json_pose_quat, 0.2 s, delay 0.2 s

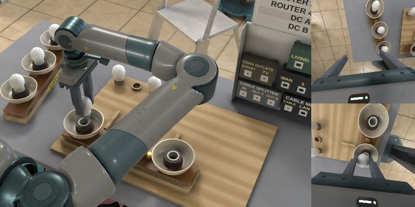R 469 -48 1023, 0 0 -100, -100 -2 0, 45. L 564 411 1205, 0 0 -100, 0 -100 0, 128. Base. Camera -264 -633 1917, 65 31 -70, 43 -90 -1
{"right": {"position": [0.469, -0.048, 1.023], "rotation": [0.001, -0.716, 0.699, -0.002], "gripper": 0.045}, "left": {"position": [0.564, 0.411, 1.205], "rotation": [0.001, 1.000, 0.000, -0.001], "gripper": 0.128}, "base": [0.000, 0.000, 0.000]}

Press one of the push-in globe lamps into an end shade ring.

{"right": {"position": [0.459, -0.047, 1.018], "rotation": [-0.002, -0.715, 0.699, 0.002], "gripper": 0.034}, "left": {"rotation": [0.000, 1.000, 0.000, -0.001]}}
